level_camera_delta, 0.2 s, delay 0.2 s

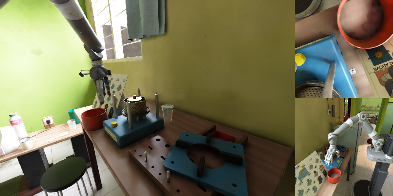R -278 194 757, 0 100 1, -24 -1 97, 151, tips 0 -89 176, 30 86 178, 0 85 178, -30 85 178. Base. Camera 400, -2 28 96, 100 7 0

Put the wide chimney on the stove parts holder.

R583452474500486500493t500504501i500497500m500498500r500497500 B500500500
